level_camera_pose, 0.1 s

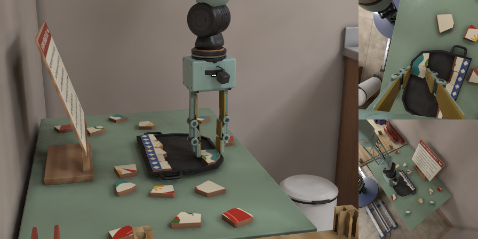R 73 496 1330, 0 100 0, -95 0 -32, 53. Base. Camera 539, 0 30 95, 100 1 0
R518624582500600500405500468053 B500500500

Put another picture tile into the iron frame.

R518624582500600500405500468068
